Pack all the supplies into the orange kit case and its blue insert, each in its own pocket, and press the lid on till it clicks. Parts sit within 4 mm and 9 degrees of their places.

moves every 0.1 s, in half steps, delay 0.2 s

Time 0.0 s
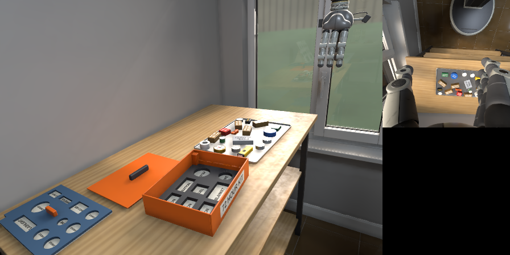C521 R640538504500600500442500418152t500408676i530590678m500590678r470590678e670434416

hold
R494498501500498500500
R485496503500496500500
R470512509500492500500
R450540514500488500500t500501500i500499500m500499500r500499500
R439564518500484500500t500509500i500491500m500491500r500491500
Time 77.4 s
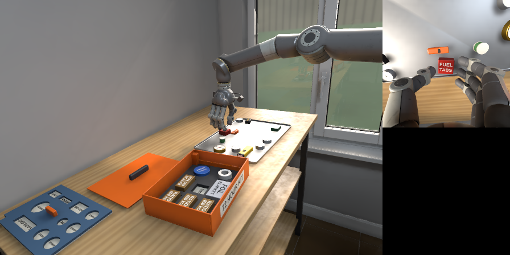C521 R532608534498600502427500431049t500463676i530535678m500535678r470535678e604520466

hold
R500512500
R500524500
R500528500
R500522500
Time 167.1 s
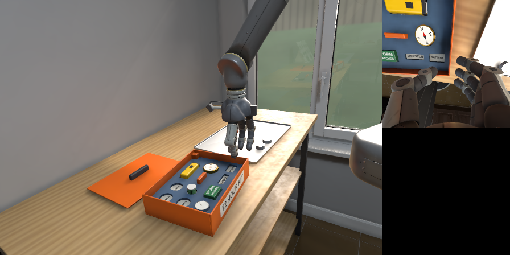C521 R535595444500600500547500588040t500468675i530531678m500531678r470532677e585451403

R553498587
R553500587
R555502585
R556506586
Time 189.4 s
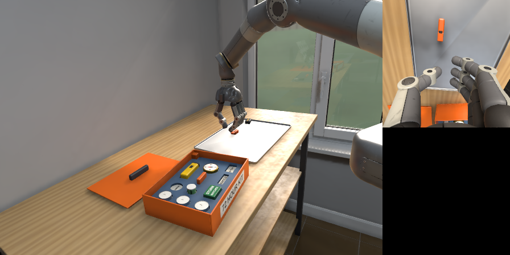C521 R537601514500600499582500442021t500477676i530521678m500521678r470521678e570496431

R523526557503506500500
R512526536
R505520517
R502508507502500501500
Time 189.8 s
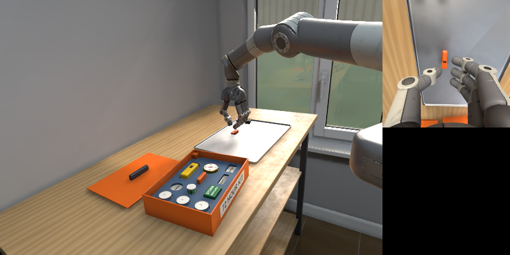C521 R544606529501600499579499438021t500477676i530521678m500521678r470521678e577516440

hold
hold
hold
hold
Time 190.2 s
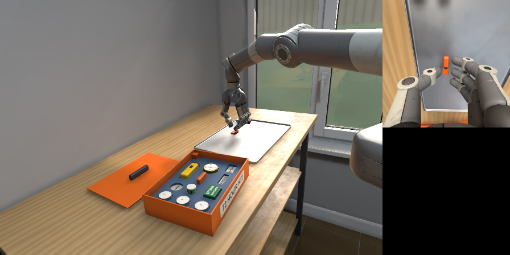C521 R544608531500600500579500438021t500477676i530521678m500521678r470521678e577517440

R500508500
R498518499500498500500
R500524500
R500524500
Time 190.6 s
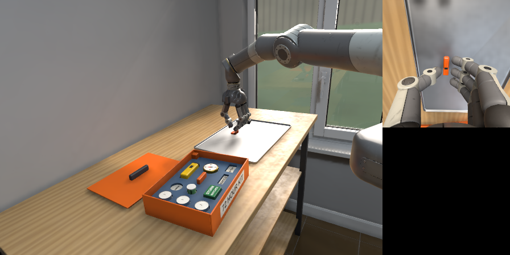C521 R544610531500600500579500439021t500477676i530521678m500521678r470521678e577519440

R500520500
R500514500
R500508500
hold
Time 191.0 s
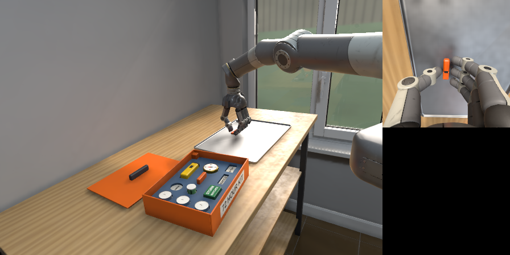C521 R544614531500600500579500439021t500477676i530521678m500521678r470521678e578522441

hold
R500502500t500504500i500497501m500495500r500495500
Rt500505500i500496501m500494500
R500502500i500495500r500495500
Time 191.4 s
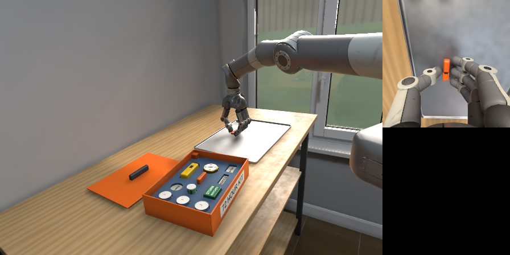C521 R544615531500600500579500439019t500478676i530520678m500520679r470520678e578522441

Rt500504499i500498499m500497499r500498499
Rt500506497i500498498m500497498r500497498
R501498498500498500500m500497498
R499486492500494500500t500506498i500497499m500496499r500497499
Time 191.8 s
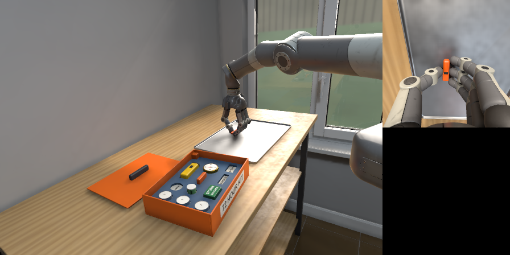C521 R544615531500600500579500439013t500481676i530517678m500517678r470516678e578523441

R495474483500486500500t500508497i500496499m500495498r500496499
R491470472500476500500t500509497i500495499m500493498r500495499
R490474461500468500500
R491480457500464500500m500494498
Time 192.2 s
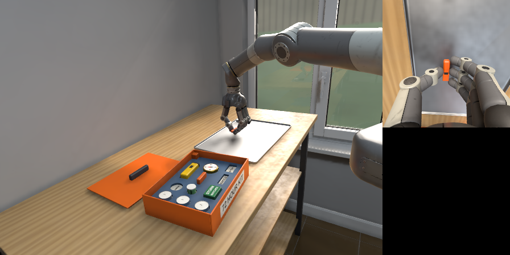C521 R543611527500600500585500448012t500482675i530517678m500517678r470516678e575512438

R491482454500462500500e495434481
R491486454500462500500e499440482
R491488457498464499500t500508498i500496499r500496499e499452479
R490488456498464499500t500507498m500495499
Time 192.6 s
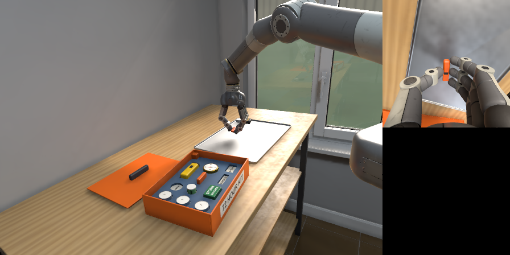C521 R541607517499600500597501475011t500482675i530517678m500516678r470516678e574496433

R490490456500464500500i500497499
R491490457500464500500
R491492457498464499500t500506498m500496498r500497499
R490492458498464499500t500505498i500498499
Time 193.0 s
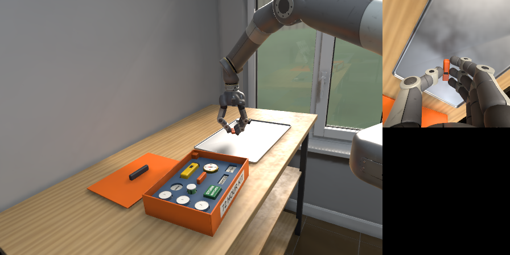C521 R538605507500600501600500503012t500482676i530517678m500517678r470516678e573487429

R490492456498464499500
R490492456500462500500m500496499
R490492456500464500500
R490492456498464499500
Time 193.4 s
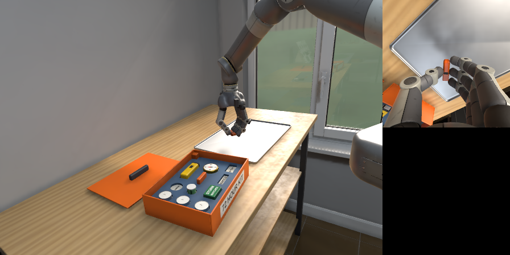C521 R536603498500600501595500531012t500481676i530517678m500517678r470516678e574479425

R491492457498464499500
R491492457499464502500
R491492457499464502500
R490494456498464499500
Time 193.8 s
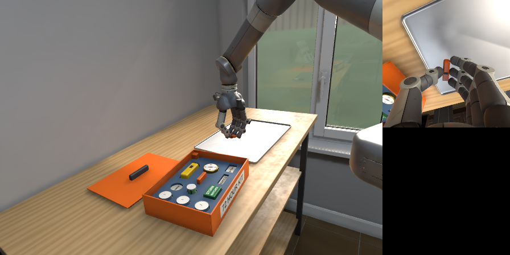C521 R534601488500600500582500557012t500481676i530517678m500517678r470516678e575473421

R490492456498464499500
R490492456498464499500
R491492457500464500500
R491494457500464500500
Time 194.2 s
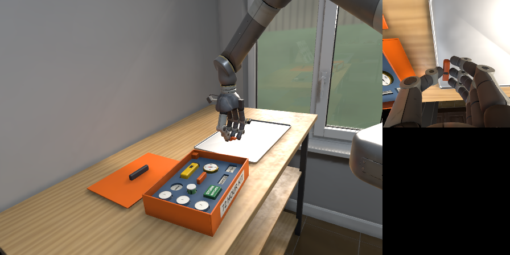C521 R531600478500600500563500578012t500481676i530517678m500517678r470516678e576468417

R491492457500464500500
R490492456497464500500
R491492457498464499500e512484492
R490494458500464500500
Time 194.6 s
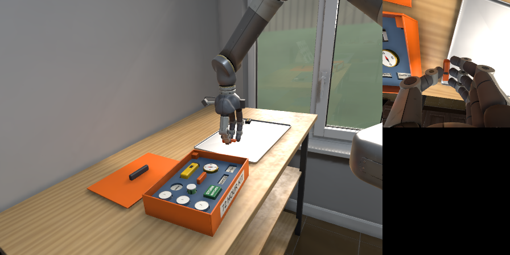C521 R529598468500600500538500592012t500481676i530517678m500517678r470516678e578463413

R488492457499462502500
R490492456498462499500
R491492457500464500500
R490494456500464500500
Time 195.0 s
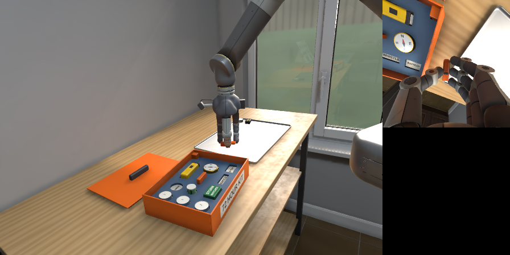C521 R527597459500600500510500599012t500481676i530517678m500517678r470516678e580459411

R491492457500464500500
R490492456498464499500
R491494457498464499500
R488494457499464502500
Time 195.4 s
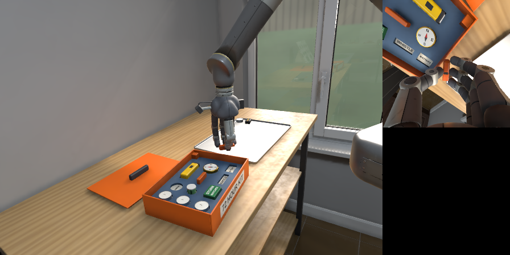C521 R524595449500600500482500598012t500481676i530517678m500517678r470516678e581456408

R491492457499464502500
R491494457500464500500
R490496456500464500500
R490496456498464499500
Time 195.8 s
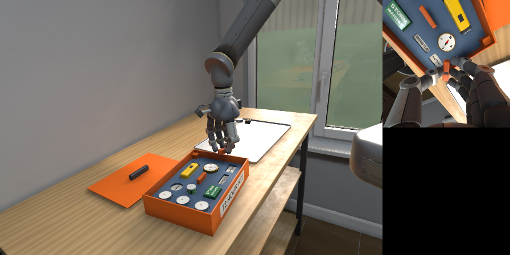C521 R522594439500600500455500589012t500481676i530517678m500517678r470516678e582454405

R491496457498464499500
R491498457500464500500
R490500456500464500500
R491502457500464500500
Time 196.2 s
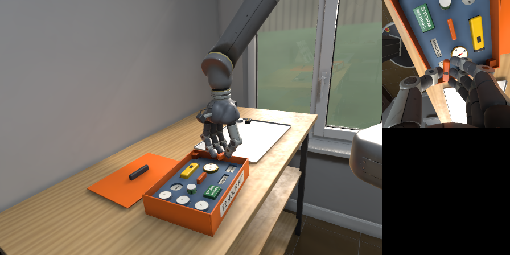C521 R519593429500600500431500573012t500481676i530517678m500517678r470516678e581452402

R490506458500464500500
R492512468500470500500
R494518475498480499500
R499514486497490500500
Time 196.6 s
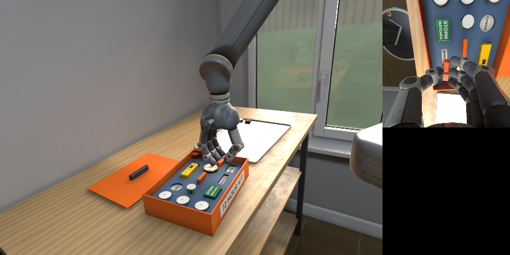C521 R517595421500600501415500552012t500481676i530517678m500517678r470516678e580452401

hold
Ri500499500
hold
hold
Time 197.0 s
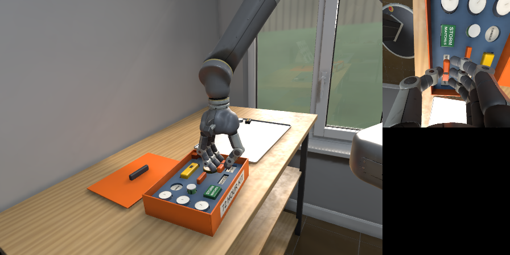C521 R517596419500600499412500548012t500481676i530517678m500517678r470516678e579453402

hold
R500500500502500501500
hold
hold
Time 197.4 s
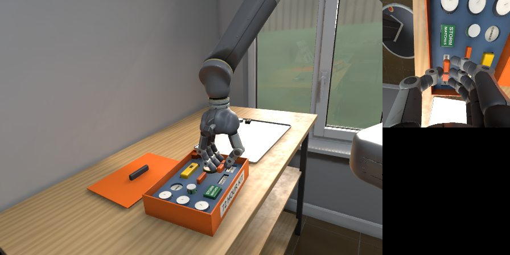C521 R517596419500600500412500548012t500481676i530518678m500517678r470516678e579453402

hold
R502514501
R500530500501498498500
R499536502
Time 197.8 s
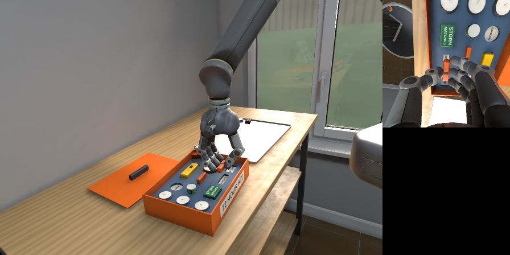C521 R517598419500600500412500548012t500481676i530518678m500517678r470516678e579453402

R497534500
R501526498
R503516500
R501508498
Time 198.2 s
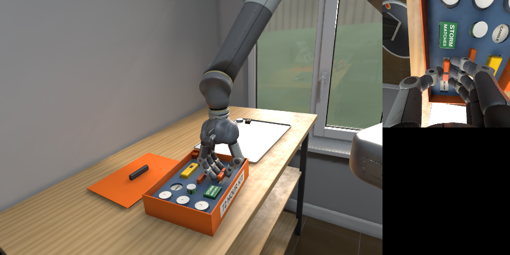C521 R517605419500600500412500547012t500481676i530518678m500517678r470516678e575457404

hold
R500500500
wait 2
Rt500502499i500499500m500498499r500499499
Rt500499500i500499500m500499500r500499500
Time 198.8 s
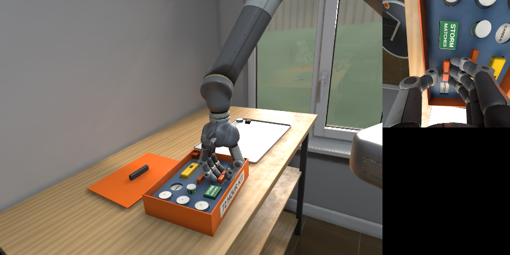C521 R517606419500600501412500547012t500481676i530518678m500517678r470516678e574458404

Rt500499500i500502500m500502500r500502500
Rt500498500i500503500m500503500r500503500
Rt500497500i500504500m500504500r500504500
hold
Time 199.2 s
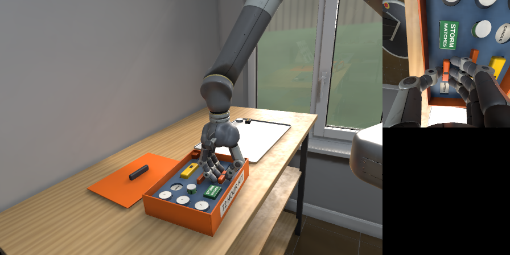C521 R517606419500600501412500547016t500480676i530519678m500519679r470518678e574458404

Rm500502500r500503500
hold
R502494504t500499500
R504480508500502500500
R515464523499506502500
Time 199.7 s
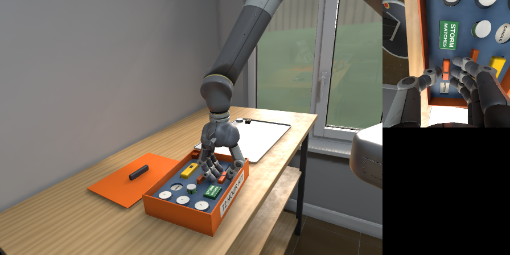C521 R517606419500600501412500547021t500477676i530522678m500521679r470521678e574457404

R530454542498510499500
R541448561498514499500t500492500i500507500m500508500r500508500
R546448573500516500500t500489500i500510500m500510500r500510500e558476511
R551450577500518500500e556480510
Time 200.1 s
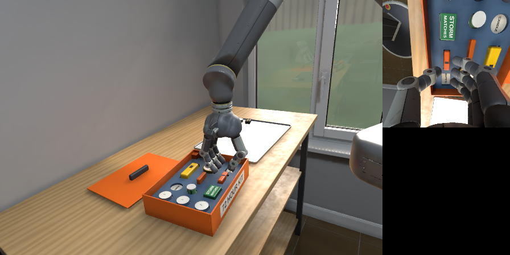C521 R521597426500600500415500552022t500476676i530522678m500522679r470522678e583452404

R552452578500520500500
R551456580498520499500
R551456583498518499500r500501500
R553458581500518500500
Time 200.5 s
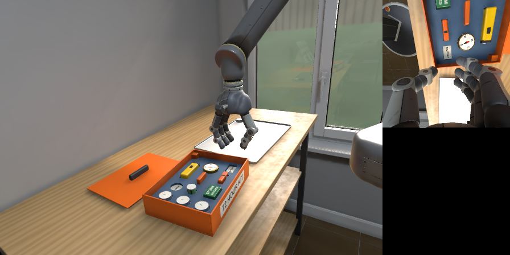C521 R533586443500600500423499564042t500466676i530532679m500531679r470531678e595448405

R552460578500520500500
R546466570501518498500
R538474561501514498500
R528486545500510500500
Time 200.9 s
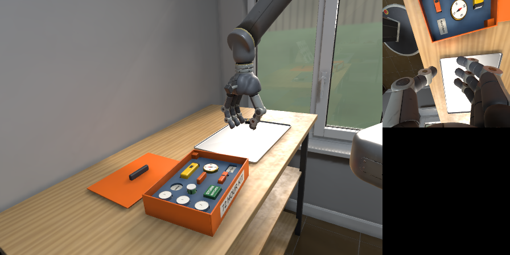C521 R545577461500600500433500575042t500466676i530532679m500531679r470532678e601447406

R519496528500506500500
R511502514
R503502505501502498500
hold
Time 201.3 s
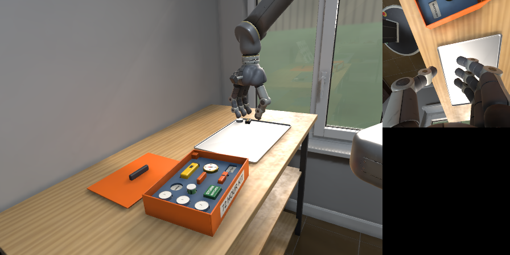C521 R551574469500600500438500579042t500466676i530532679m500531679r470532678e603448408

R500498500500500500500
hold
hold
B504500500
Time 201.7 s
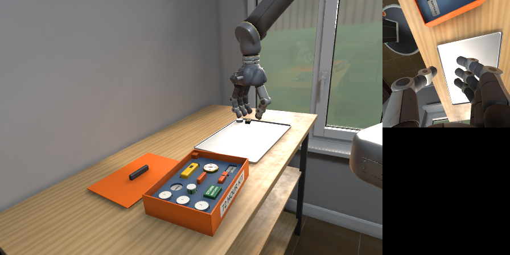C521 R551574470500600500439500579042t500466676i530532679m500531679r470532678e603448408

B514500500
R499502502 B529500500
B542500500
B551500500
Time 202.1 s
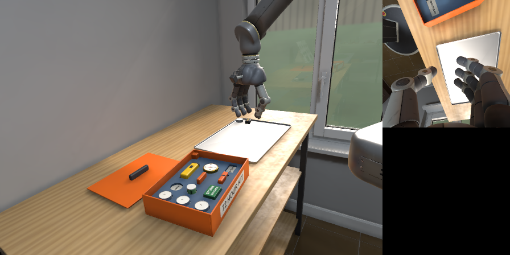C521 R549574473500600500439499579042t500466676i530532679m500531679r470532678e600448414

B555500499
B555500499
B550500500
B542500500
